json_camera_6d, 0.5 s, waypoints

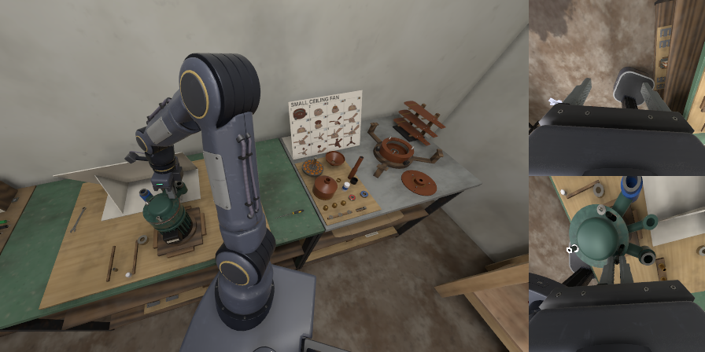R -311 58 662, -13 70 70, -6 -71 70, 9. L -545 569 146, 0 61 79, -3 -79 61, 92. Base. Head -76 52. Camera 793, 0 -62 -78
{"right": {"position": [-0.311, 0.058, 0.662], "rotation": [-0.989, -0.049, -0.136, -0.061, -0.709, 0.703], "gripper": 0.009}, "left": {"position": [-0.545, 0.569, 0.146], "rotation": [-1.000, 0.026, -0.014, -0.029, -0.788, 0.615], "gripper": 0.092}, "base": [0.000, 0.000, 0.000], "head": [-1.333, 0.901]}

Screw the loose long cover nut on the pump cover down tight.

{"right": {"position": [-0.310, 0.058, 0.662], "rotation": [-0.539, -0.637, 0.551, 0.833, -0.309, 0.459], "gripper": 0.000}, "left": {"position": [-0.545, 0.568, 0.146], "rotation": [-1.000, 0.026, -0.014, -0.029, -0.788, 0.615], "gripper": 0.092}, "base": [0.000, 0.000, 0.000], "head": [-1.333, 0.901]}
